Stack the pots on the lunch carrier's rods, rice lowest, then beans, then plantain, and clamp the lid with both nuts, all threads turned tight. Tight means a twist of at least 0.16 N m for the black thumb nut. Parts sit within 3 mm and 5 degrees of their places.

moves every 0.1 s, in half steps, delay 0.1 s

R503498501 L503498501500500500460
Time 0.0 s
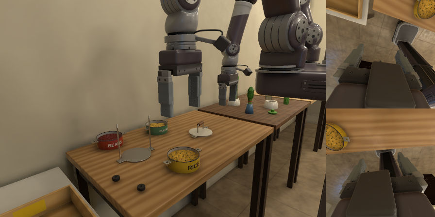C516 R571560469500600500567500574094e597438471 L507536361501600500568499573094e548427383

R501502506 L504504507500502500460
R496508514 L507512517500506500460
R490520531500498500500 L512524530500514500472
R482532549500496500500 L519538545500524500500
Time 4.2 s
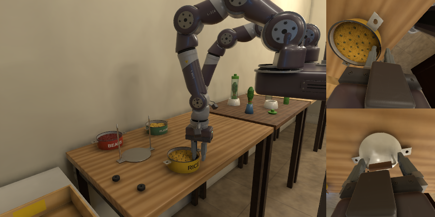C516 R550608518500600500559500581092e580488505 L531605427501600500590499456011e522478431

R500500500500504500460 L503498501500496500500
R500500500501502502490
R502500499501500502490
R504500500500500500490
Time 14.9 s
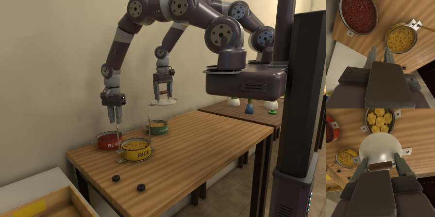C516 R499560511500600500576500565077e547452499 L444577467500600500593500463026e483465446

hold
R506498510 L501506506
R509498525 L500516516
R517498546 L501530530
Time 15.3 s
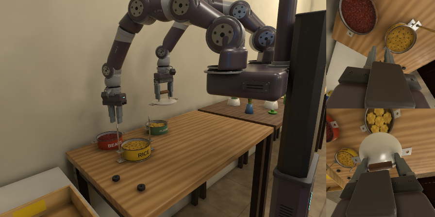C516 R500560512500600500576500565077e547452501 L445578468500600500593500463026e483467448

R526498566 L502544540
R532496581 L503554549
R536496590 L502558552
R535496593 L501552546
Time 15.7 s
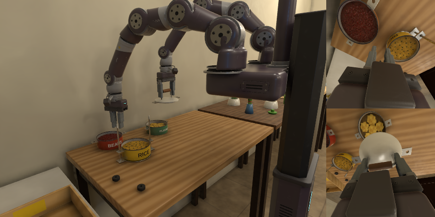C516 R506560530500600500576500565077e551452510 L444591478500600499593499463026e483480454

R535498593 L502542536
R535496593 L502528524
R536496592 L502516515
R536498590
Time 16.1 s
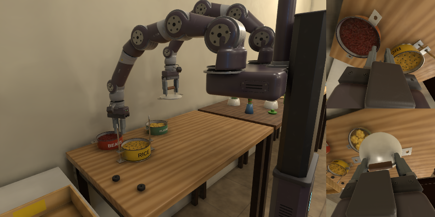C516 R513560550500600500576500565077e556455522 L444598484500600499593500463026e483489457

R533498590
R529496575
R522496559
R516496539
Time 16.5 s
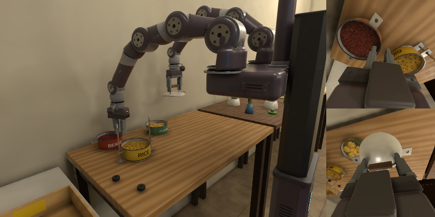C516 R518560566500600500576500565077e560459531 L444598485500600500593500463026e483489457

R510498522
R505498509
hold
hold
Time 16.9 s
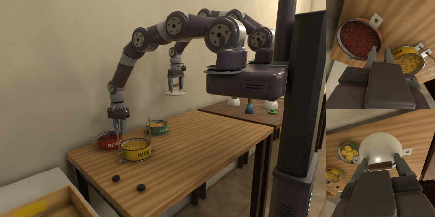C516 R519560571500600500576500565077e560460532 L444598485500600500593500463026e483489457

hold
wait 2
R501496497 L501498497
hold
hold
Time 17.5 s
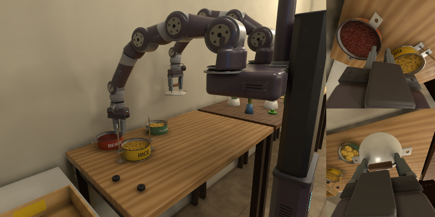C516 R519560570500600500576500565077e560460532 L444598484500600500593500463026e483489457

hold
R503496498 L501504497499500498500
L499512498
L500522500
L502528499
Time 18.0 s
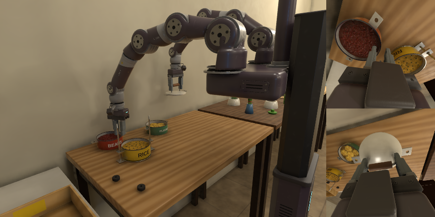C516 R519560570500600500576500565077e560460532 L444600484501600499593499463026e483493457

L502522499
L501512497
L503506498
L503502498502500499474
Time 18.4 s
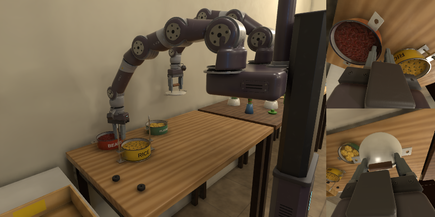C516 R519560570500600500576500565077e560460532 L444605484501600499593499463026e483497457

L503500498502498499500
L502498499500496500500
hold
hold
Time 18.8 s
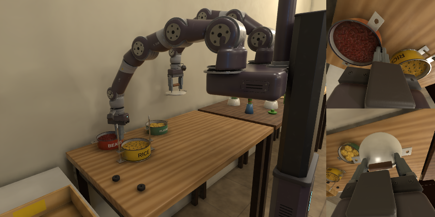C516 R519560570500600500576500565077e560460532 L444605485501600500593499465004e483497457

hold
L501486497
L501470497
L500442500
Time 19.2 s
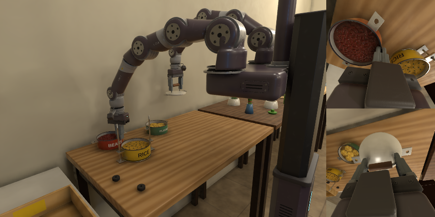C516 R519560571500600500576500565077e560460532 L444603484502600499594497465004e483495457

L502414499502500503500
L507398496
L513392490
L524394482
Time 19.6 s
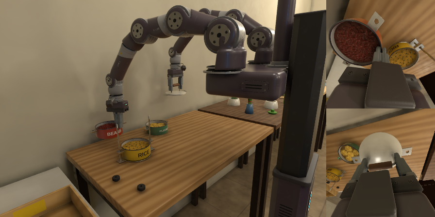C516 R519560570500600500576500565077e560460532 L445584483502600500594498465004e484476456

L534402471
L550420458501498502500
L564436447
L575460438
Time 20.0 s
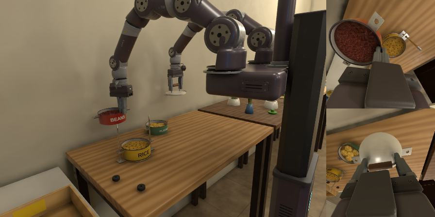C516 R519560570500600500576500565077e560460532 L455567475501600500594499466004e491455450

L580480434
L581498433
L576508436499500503500
L568512445
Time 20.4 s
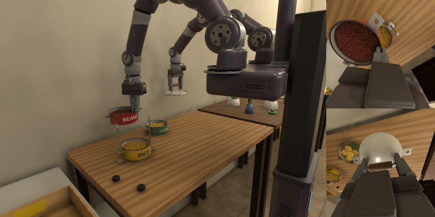C516 R519560570500600500576500565077e560460532 L472567461500600500594500466004e497446444

L554510458
L538506469
L523502480
L511496491
